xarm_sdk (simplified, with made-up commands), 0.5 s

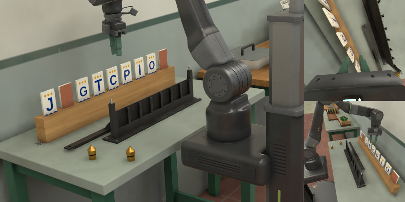R 600 -76 239, 0 0 -100, -94 34 0, 30. Base. Camera -732 1320 671, 61 -73 -32, -78 -62 -7
arm.set_servo_cartesian([600.2, -76.5, 238.8, 179.8, -0.2, -110.0])
arm.set_gripper_position(232)
base.move(0.0, 0.0, 0.0)

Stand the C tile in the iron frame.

arm.set_servo_cartesian([625.7, -65.7, 202.8, 180.1, -0.2, -90.1])
base.move(-0.2, 0.2, 0.0)
